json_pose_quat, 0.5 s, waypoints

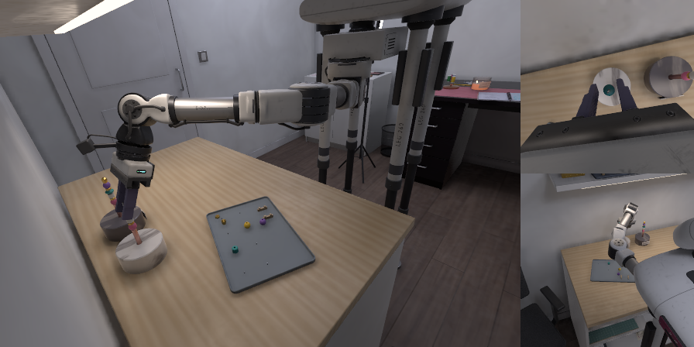R 972 -143 145, 45 -1 -89, -3 -100 0, 34. Base. Camera 1066 414 458, -60 -64 -48, -69 71 -9
{"arm": {"position": [0.972, -0.143, 0.145], "rotation": [0.002, 0.973, -0.015, 0.231], "gripper": 0.034}, "base": [0.000, 0.000, 0.000]}

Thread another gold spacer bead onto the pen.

{"arm": {"position": [0.896, -0.136, 0.127], "rotation": [0.005, 0.973, -0.044, 0.225], "gripper": 0.032}}
